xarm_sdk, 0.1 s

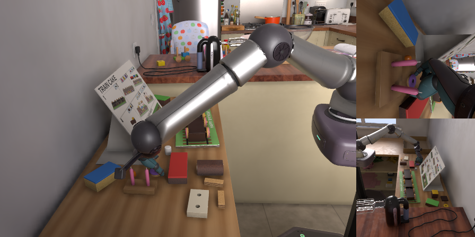R 626 202 15, -28 -41 -87, 83 -56 0, 23, tips 15 19 124, 15 72 125, 6 43 74, -10 40 65, -21 39 59. Base. Camera 355 858 494, 26 -88 -40, -96 -26 -4
arm.set_servo_cartesian([626.4, 201.9, 15.4, -179.7, 29.7, 56.1])
arm.set_gripper_position(208)
arm.move_thumb(14.7, 19.0, 124.3)
arm.move_index(15.1, 71.5, 125.1)
arm.move_middle(6.1, 43.4, 73.8)
arm.move_ring(-9.6, 40.2, 65.5)
arm.move_little(-21.4, 39.2, 59.0)
base.move(0.0, 0.0, 0.0)

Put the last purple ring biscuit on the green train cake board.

arm.set_servo_cartesian([626.3, 201.7, 15.4, -179.7, 29.7, 56.1])
arm.set_gripper_position(69)
arm.move_thumb(15.7, 24.0, 124.3)
arm.move_index(16.1, 66.5, 125.1)
arm.move_middle(6.0, 43.4, 71.2)
arm.move_ring(-9.6, 40.2, 62.8)
arm.move_little(-20.5, 39.2, 56.2)
